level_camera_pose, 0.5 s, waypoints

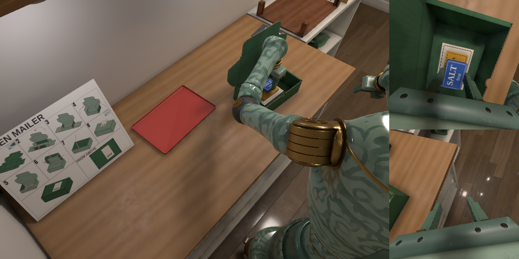R 660 847 794, 9 86 51, 98 1 -19, 60. L 313 914 901, 10 99 9, 66 0 -75, 44. Base. Camera 989, 0 81 59, 100 0 0
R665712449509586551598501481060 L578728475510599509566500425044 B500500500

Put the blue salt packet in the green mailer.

L578734475510599510566501425056
